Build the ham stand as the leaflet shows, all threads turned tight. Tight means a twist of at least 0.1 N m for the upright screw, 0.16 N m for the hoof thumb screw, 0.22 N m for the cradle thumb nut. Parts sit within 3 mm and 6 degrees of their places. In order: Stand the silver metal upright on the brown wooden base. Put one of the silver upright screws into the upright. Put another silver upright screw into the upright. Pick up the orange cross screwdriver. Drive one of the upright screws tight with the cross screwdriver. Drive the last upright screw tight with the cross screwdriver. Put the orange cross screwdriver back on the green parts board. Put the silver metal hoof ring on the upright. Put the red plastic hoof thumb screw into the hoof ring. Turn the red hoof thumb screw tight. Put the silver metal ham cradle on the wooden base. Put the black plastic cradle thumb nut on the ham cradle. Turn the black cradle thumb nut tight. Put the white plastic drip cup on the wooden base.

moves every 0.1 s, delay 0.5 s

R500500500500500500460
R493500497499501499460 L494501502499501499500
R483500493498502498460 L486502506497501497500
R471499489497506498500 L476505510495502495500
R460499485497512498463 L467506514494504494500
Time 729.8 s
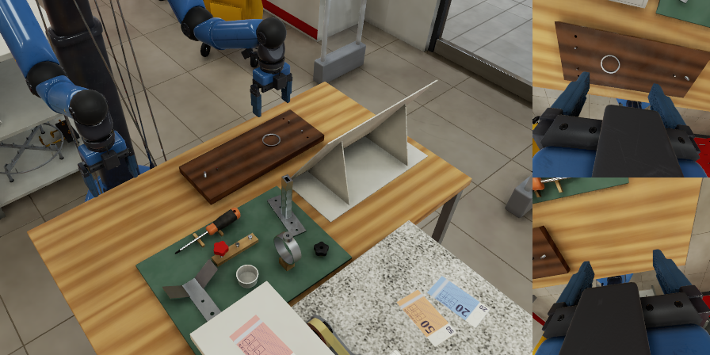C546 R408718457500600500420500439094e360684517 L505718530500600500420500439094e452683585

R452500481497517498500 L462507515494505494500
R447501479497520498500 L462507515493505494500
R444501478496522499500 L466507514493505494500
R444500477497523500500 L472506511494504495500
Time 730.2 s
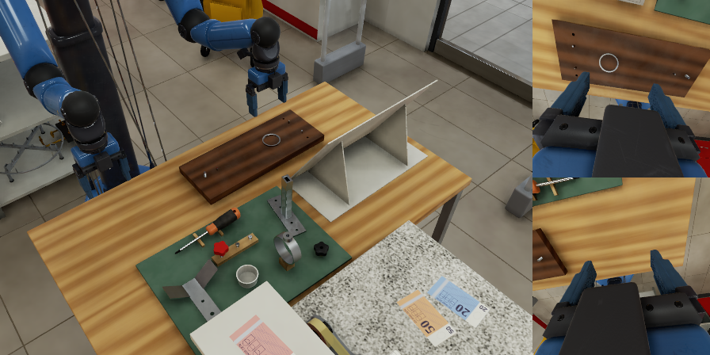C546 R401719454502600497418500443073e356686518 L500720532504600496419501441094e445688590

R444500477497523500500 L477505509496503497500
R444501477496523500500 L482505508498501499500
R443501477495523501500 L488503505499500500500
R443500477495523501500 L495501502
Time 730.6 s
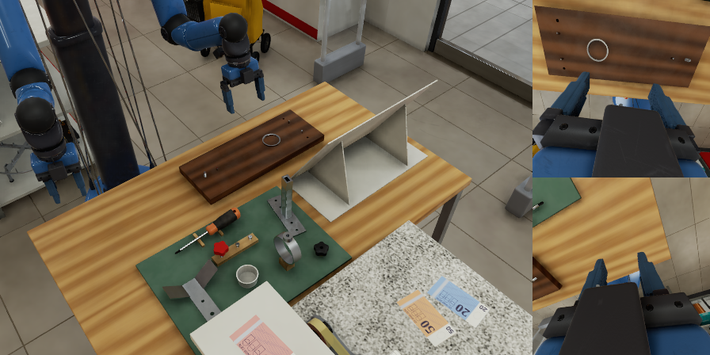C546 R377719445503600491405501470050e345690518 L483723539513598484415503447094e429698605

R443500477495523501500
R443500477495523502500
R446500479496521502500
R450500481496519502500
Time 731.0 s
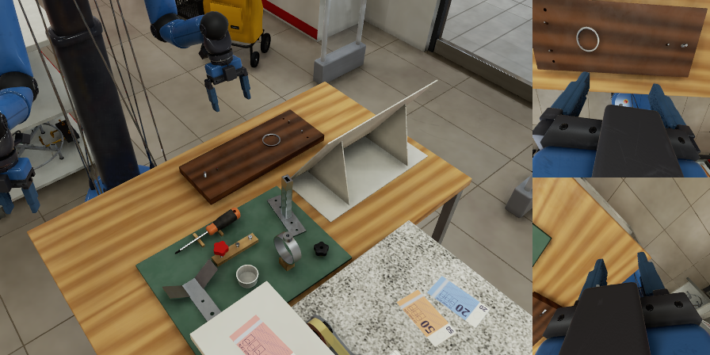C546 R352719435499599485400500506050e336690517 L475725543516597480414503449094e422700613

R457500483496515502500
R465500487498510502500
R473499489499506501500
R479499491
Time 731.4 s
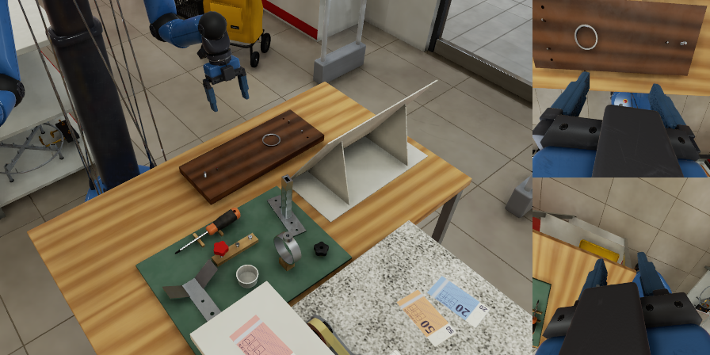C546 R326719426492598480408500540050e329688513 L475725543516597480414503449094e421700613

R486500495
hold
hold
R501499500
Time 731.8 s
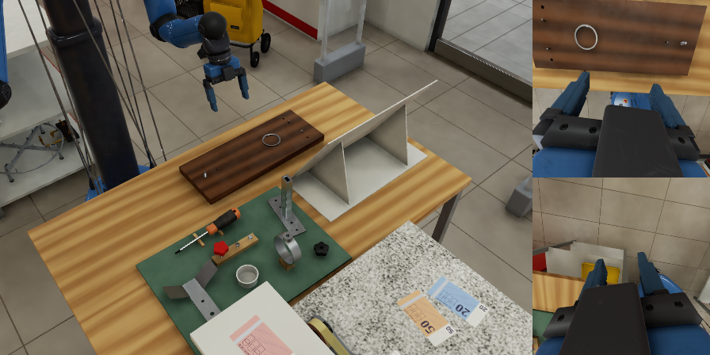C546 R310719420486597479417500555050e324686508 L475725543516597480414503449094e422700613

hold
hold
hold
R501499500
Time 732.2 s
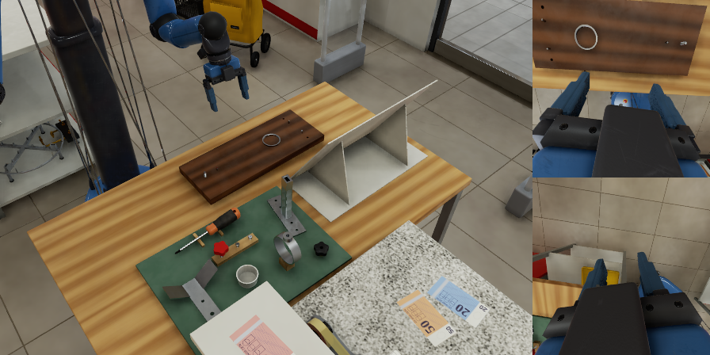C546 R306720418486597479417500555050e322685507 L475725543516597480414503449094e422700613

hold
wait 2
B500500503
B501500509
B502501518
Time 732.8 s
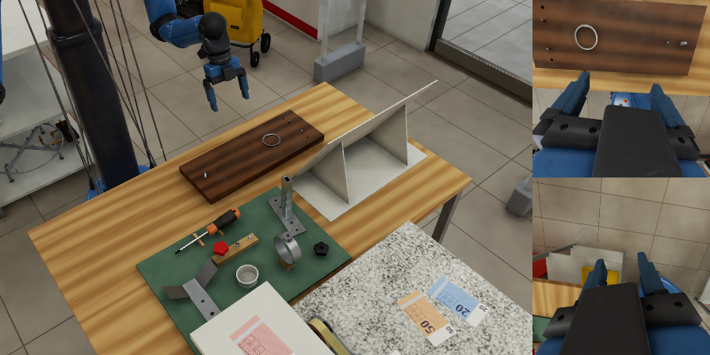C546 R306719418486597479417500555050e322685507 L475725543516597480414503449094e422700613

R500500500 B503501527
B504502536
B506502544
B506502552
B507503559
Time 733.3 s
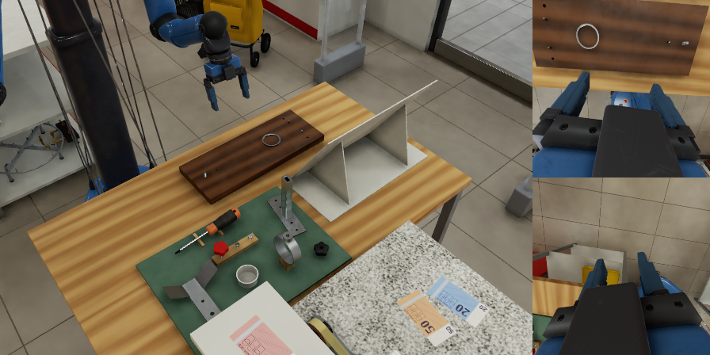C546 R310719417486597478416500554050e326685506 L476725545516597480415503448094e422700615

B507503564
B508503569
B508504573
B509504576
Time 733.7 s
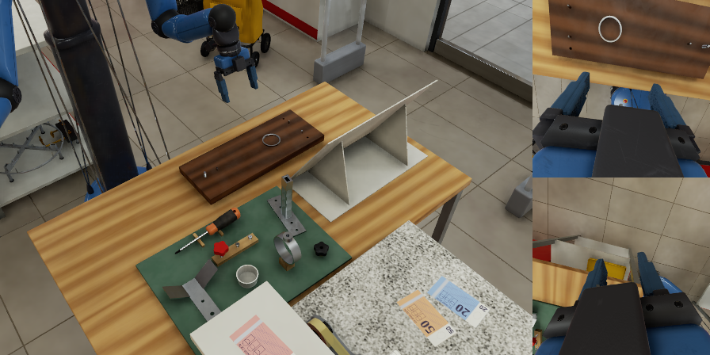C546 R335719411489597477410500543050e342685501 L485725559518597482422503438094e422700622

B509504578
B509504579
B509504579
B508503577
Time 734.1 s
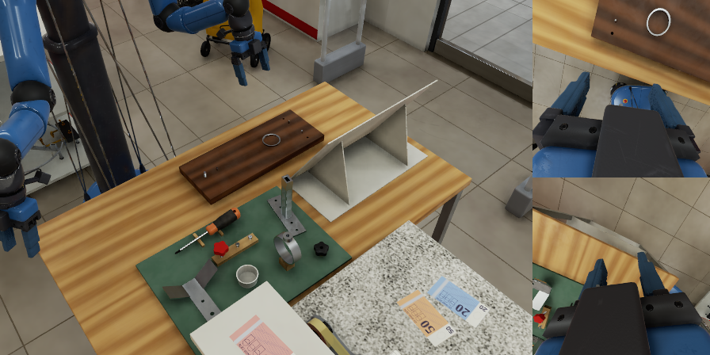C546 R379719409494597475403500523050e368685498 L495725584522597486436503423094e421700633

B508503574
B508503571
B508503567
B507503561
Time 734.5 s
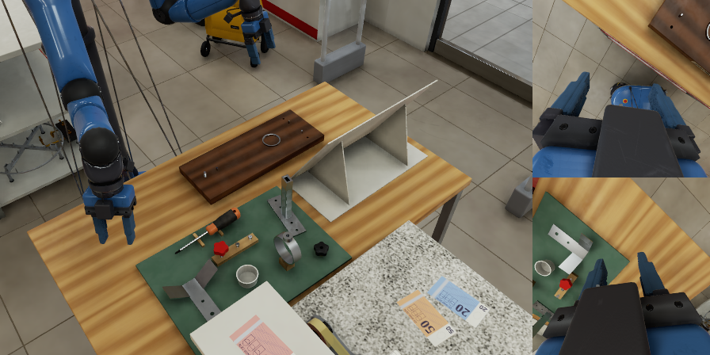C546 R431719418500597475400500499050e398685502 L501725616524597492457503410094e417700646

B506503555
B505502548
B505502540
B504501532
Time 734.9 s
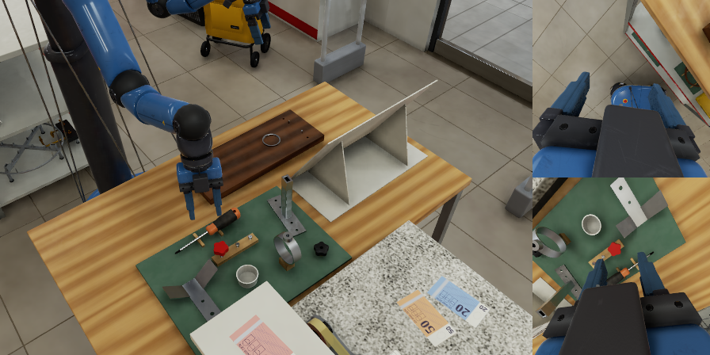C546 R475719438506597475403500476050e424685511 L499725646526597497479503402094e410700656

B503501523
B501501513
hold
hold
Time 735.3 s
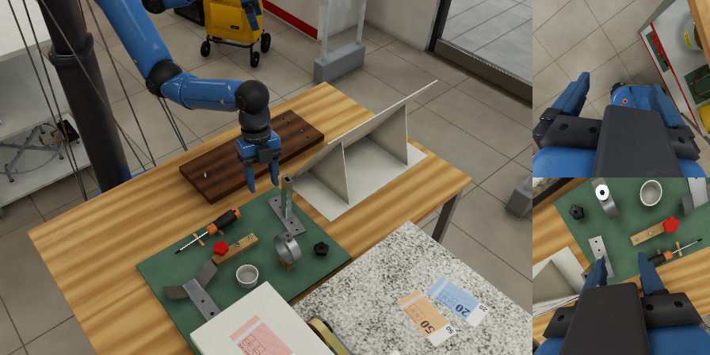C546 R504719458510597476408500461050e440685521 L493725667526597501495503400094e404700662

hold
hold
hold
hold
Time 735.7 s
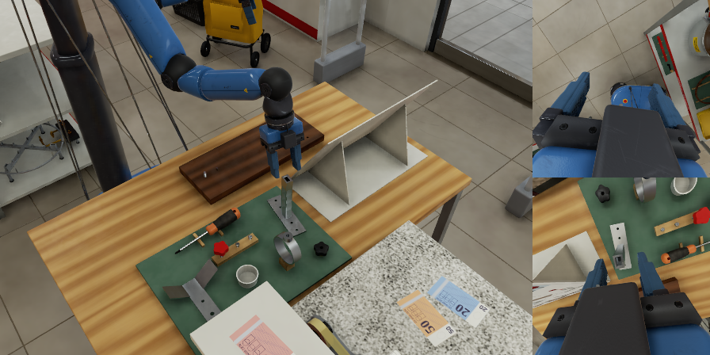C546 R514719466511597477410500455050e444685525 L490725675525597503501503400094e402700664

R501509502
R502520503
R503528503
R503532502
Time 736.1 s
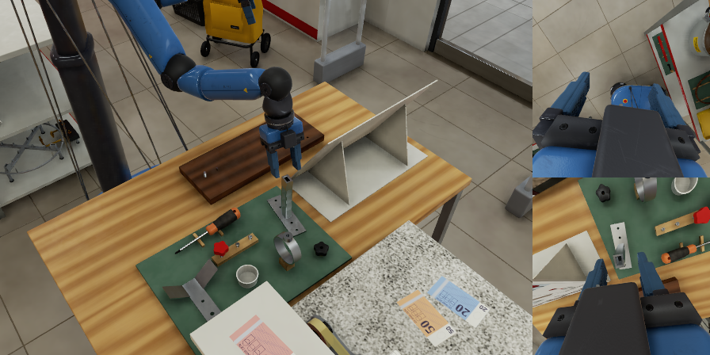C546 R513719466511597477410500456050e444685525 L490725675525597503501503400094e402700664

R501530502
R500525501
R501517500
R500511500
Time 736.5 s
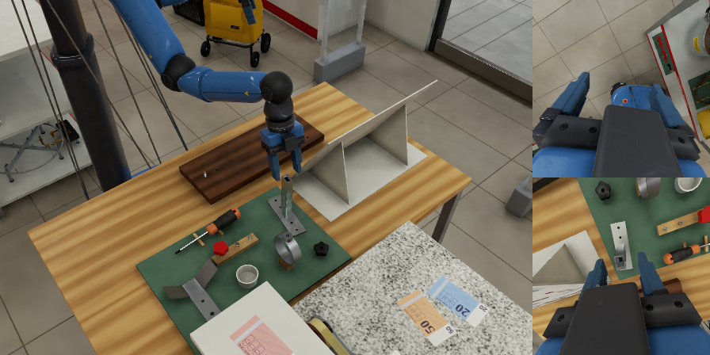C546 R514725467511597477410500455050e444686526 L490725675525597503501503400094e402700664

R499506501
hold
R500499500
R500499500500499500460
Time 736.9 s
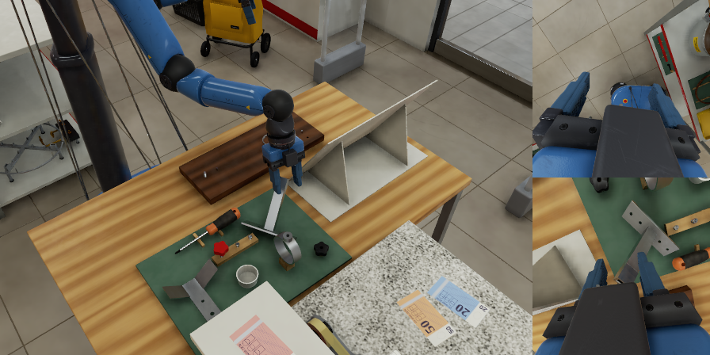C546 R515738467511597477410500456050e443686527 L490725675525597503501503400094e402700664

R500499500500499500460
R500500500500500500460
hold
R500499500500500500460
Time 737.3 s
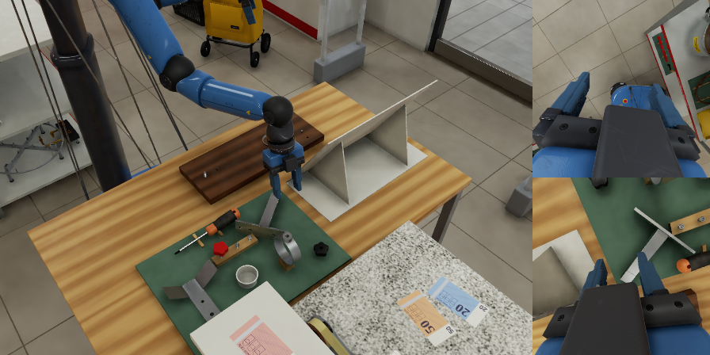C546 R514740468511597477410500456050e442687527 L490725675525597503501503400094e402700664

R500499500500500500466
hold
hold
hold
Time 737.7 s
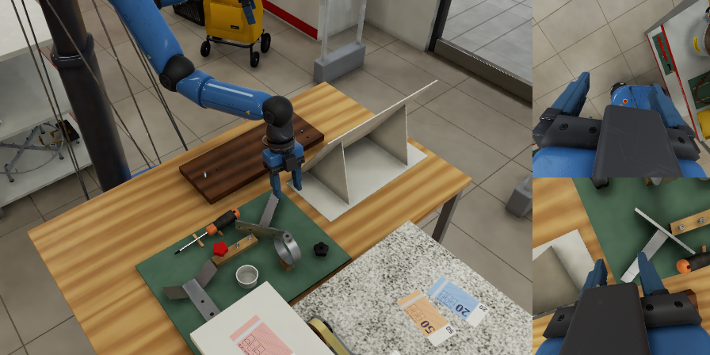C546 R515740468511597477411500455042e442687527 L490725675525597503501503400094e402700664

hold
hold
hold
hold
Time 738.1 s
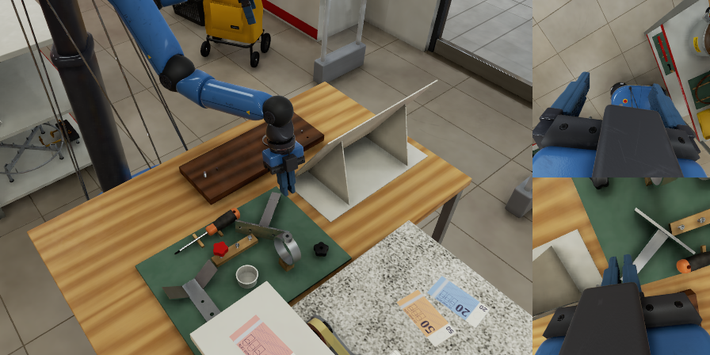C546 R515740468511597477411500455003e443687527 L490725675525597503501503400094e402700664

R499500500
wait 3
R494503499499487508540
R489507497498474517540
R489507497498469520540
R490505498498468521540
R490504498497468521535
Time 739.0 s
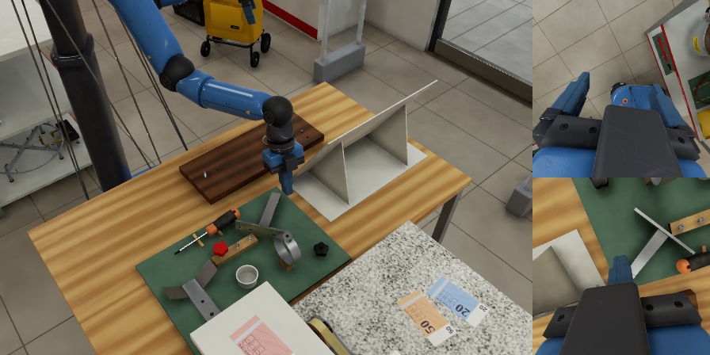C546 R514740468511597477411500455000e442687527 L490725675525597503501503400094e402700664

R490504497497468521500
R491504496498468521500
R492503496498469521500
R491504496497469521500
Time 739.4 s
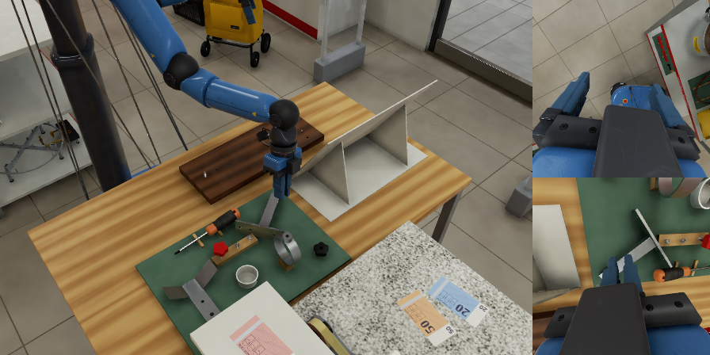C546 R510743466494597476443477422027e447683525 L490725675525597503501503400094e402700664

R492504496498468521500
R493504496498468521500
R494504496498468520500
R494505497498468520500
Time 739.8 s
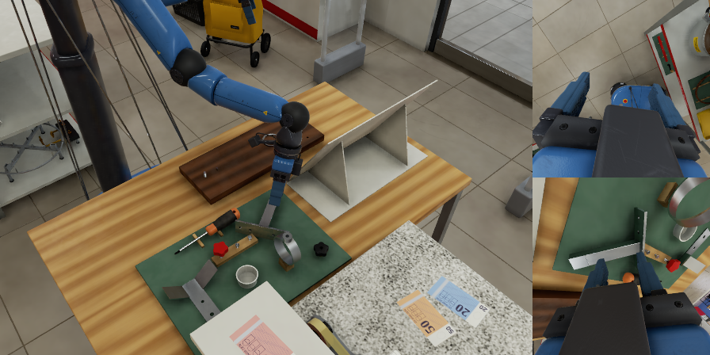C546 R506745465477591466496464407047e451681526 L490725675525597503501503400094e402700664

R494504496497468521500
R496505496497468521500
R497506496498469520500
R498509497498476516500
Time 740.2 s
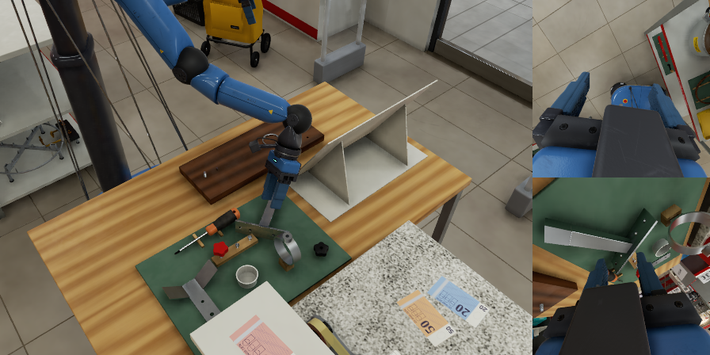C546 R502747463470581450552470420047e451683529 L490725675525597503501503400094e402700664

R498512499498483511500
R499508500499491505500
R500503500
hold
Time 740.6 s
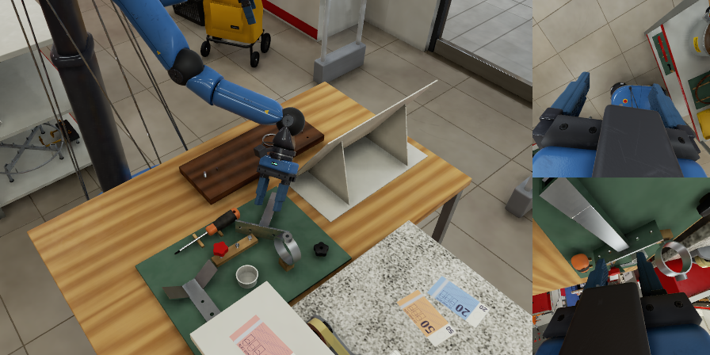C546 R501749461475570433590491457047e446687534 L490725675525597503501503400094e402700664

hold
R499507500
R499515500
R500517499
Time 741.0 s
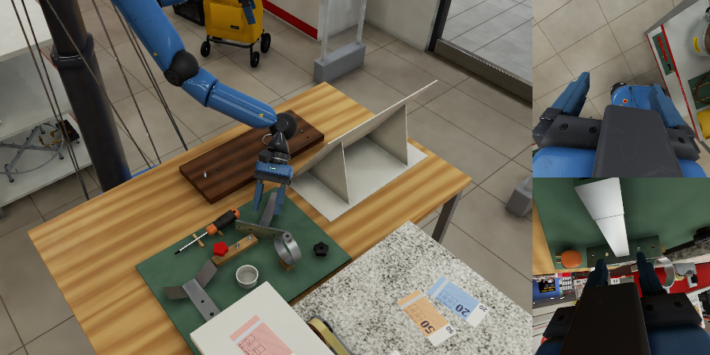C546 R500753461479567429596500472047e444688535 L490725675525597503501503400094e402700664

R500516500
R500512500
R500508500
R500503500
